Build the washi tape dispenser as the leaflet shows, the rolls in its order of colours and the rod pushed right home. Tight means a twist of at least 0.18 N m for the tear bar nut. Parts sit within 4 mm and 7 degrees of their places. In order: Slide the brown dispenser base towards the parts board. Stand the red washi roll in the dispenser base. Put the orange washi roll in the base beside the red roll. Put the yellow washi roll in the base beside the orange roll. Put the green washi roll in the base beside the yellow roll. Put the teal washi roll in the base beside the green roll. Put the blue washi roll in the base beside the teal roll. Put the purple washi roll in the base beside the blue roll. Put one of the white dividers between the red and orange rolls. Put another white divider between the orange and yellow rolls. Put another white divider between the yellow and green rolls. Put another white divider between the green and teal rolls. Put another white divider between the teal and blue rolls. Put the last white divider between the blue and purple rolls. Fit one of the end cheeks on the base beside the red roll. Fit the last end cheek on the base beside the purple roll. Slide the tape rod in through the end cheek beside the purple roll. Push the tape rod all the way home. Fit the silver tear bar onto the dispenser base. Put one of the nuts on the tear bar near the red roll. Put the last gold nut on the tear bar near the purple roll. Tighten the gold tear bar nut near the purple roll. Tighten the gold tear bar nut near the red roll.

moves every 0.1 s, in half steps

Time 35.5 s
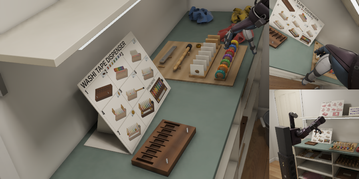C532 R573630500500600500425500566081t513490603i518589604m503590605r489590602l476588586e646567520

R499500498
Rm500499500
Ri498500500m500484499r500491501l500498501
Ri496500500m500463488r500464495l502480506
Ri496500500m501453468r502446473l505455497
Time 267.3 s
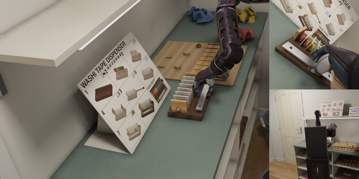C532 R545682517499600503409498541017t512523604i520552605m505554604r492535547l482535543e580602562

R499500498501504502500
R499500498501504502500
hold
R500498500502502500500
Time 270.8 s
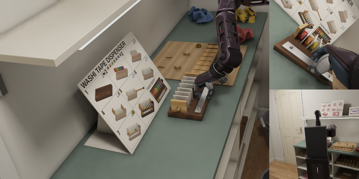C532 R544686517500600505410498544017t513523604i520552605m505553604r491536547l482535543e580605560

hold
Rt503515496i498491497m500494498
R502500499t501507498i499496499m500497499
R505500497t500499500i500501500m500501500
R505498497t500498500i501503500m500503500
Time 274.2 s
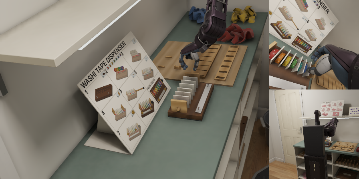C532 R534659531501600505418498557026t512520604i520558605m506558606r491533555l482533550e579581568

hold
hold
R500498498
Re504504501
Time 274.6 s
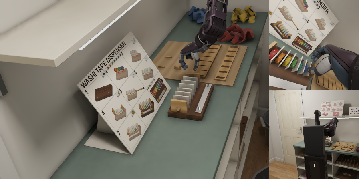C532 R534659531500600505418498557026t512520604i520558605m506558606r491533555l482533550e579581568

Re505506503
R502498499e507510504
Re509510504
Re512514503
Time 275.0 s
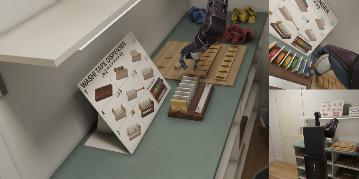C532 R534659531500600505418498557026t512520604i520558605m506558606r491533555l482533550e581583568

Re514516503
Re513518505
Re513518505
Re514518503
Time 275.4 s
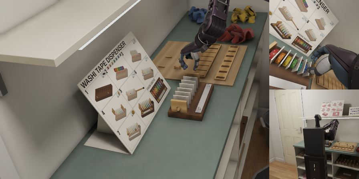C532 R534659531500600505418498557026t512520604i520558605m506558606r491533555l482533550e584587569

Re512518503
Re512516503
Re510516502
Re508514502
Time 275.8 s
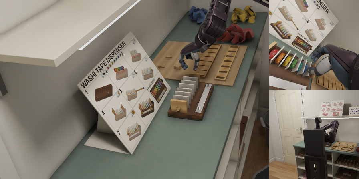C532 R534659531500600505418498557026t512520604i520558605m506558606r491533555l482533550e586591570

R500500498e506510501
Re504508501
hold
hold
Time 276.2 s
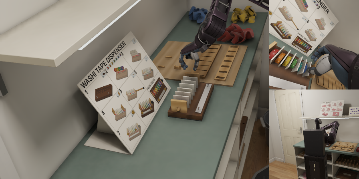C532 R534659531501600505418498557026t512520604i520558605m506558606r491533555l482533550e587592570

hold
hold
R496506509500496500500t500496500i500504500m500504500e505494503
R486512523500488500500e510492511
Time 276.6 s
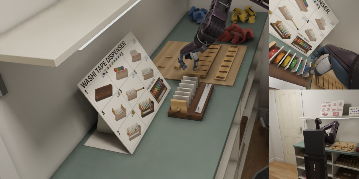C532 R533660532500600505416498555030t512518604i520560605m506560606r491533555l482533550e587592570

R470518544498478500500e511506536
R459526564498472500500e509530560
R453532577498468500500e510548575
R450534580498466500500
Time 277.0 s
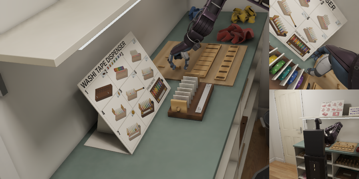C532 R524666546501600503407500536034t512516604i520562605m506562606r491533555l482533550e590597582

R449534578498464501500
R449534578500464502500
R451534578500464500500
R449534578498464500500
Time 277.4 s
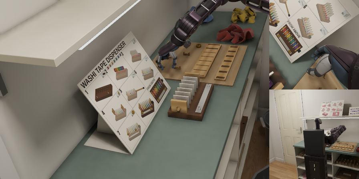C532 R513674564501600502400500509034t512516604i520562605m506562606r491533555l482533550e592608593

R449534578498464501500
R449532578498464501500
R450530576500466500500
R453528569500468500500
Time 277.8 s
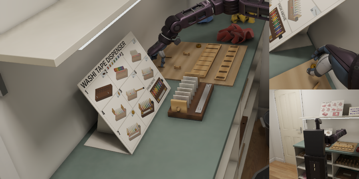C532 R502681581501600500401501484034t512516604i520562605m506562606r491533555l482533550e590623596

R466522551500476502500
R479514532501484502500
R492506515
hold
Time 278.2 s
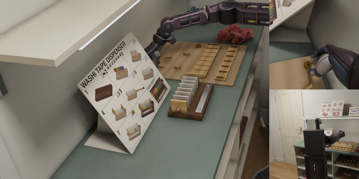C532 R498684587500600500403500474034t512516604i520562605m506562606r491533555l482533550e586632591

hold
hold
R500498498500500500500
hold
hold
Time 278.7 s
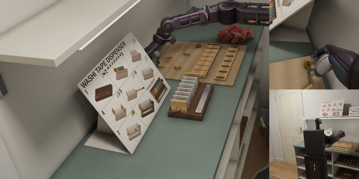C532 R498684587500600500403500474034t512516604i520562605m506562606r491533555l482533550e586632591

R500508498
R501518496
R501524496
R501522496
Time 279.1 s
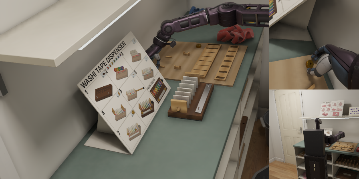C532 R498688587500600500403500474034t512516604i520562605m506562606r491533555l482533550e585635591

R501512496
hold
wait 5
R500500498t500510500i500495500m500494500
R501502496501498502500
